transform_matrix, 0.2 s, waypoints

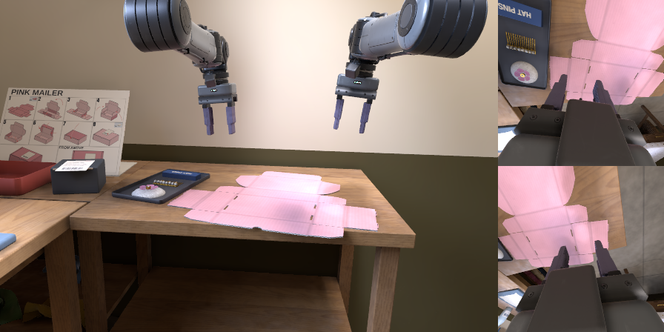R 339 -117 1009, 0 10 -99, 0 -99 -10, 52. L 339 222 980, 0 -10 -99, 0 -99 10, 52. Base. Camera -634 -127 1130, 94 26 -24, 27 -96 2
right matrix: 1.000 0.001 -0.003 0.339 0.001 -0.995 0.102 -0.117 -0.003 -0.102 -0.995 1.009; gripper: 0.052
left matrix: 1.000 0.000 0.000 0.339 0.000 -0.995 -0.103 0.222 0.000 0.103 -0.995 0.980; gripper: 0.052
base: 0.000 0.000 0.000

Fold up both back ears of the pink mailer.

right matrix: 1.000 0.001 -0.003 0.343 0.002 -0.995 0.102 -0.119 -0.003 -0.102 -0.995 0.984
left matrix: 1.000 0.000 0.000 0.343 0.001 -0.995 -0.103 0.223 0.000 0.103 -0.995 0.960
